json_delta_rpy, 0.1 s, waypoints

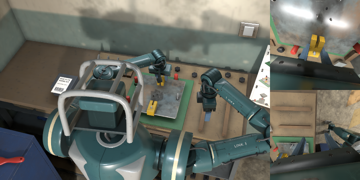R 366 -267 222, -1 0 -100, -97 -25 0, 64. L 641 -1 78, 26 0 -97, 0 100 0, 36. Base. Camera -429 -300 1280, 60 26 -76, 30 -95 -9

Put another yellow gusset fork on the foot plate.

{"right": {"position": {"x": -0.3, "y": -0.8, "z": 0.1}}, "left": {"position": {"x": 0.0, "y": 0.0, "z": -6.0}, "rotation": {"roll": -0.2, "pitch": -0.1, "yaw": -0.1}, "grip": 0.00}, "base": {"forward": -0.4, "left": 0.0, "turn_left": 0.0}}
